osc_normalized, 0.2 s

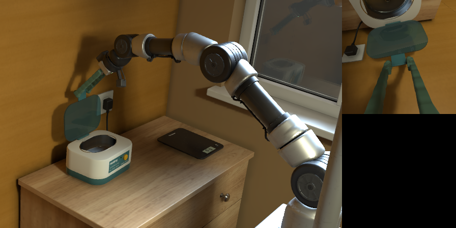R 886 0 272, 64 6 -76, -10 100 -1, 39. Camera -342 1307 987, 51 -77 -39, -80 -59 11

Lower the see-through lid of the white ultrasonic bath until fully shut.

[-0.084, -0.009, 0.002, -0.003, 0.023, -0.001, 0.24]
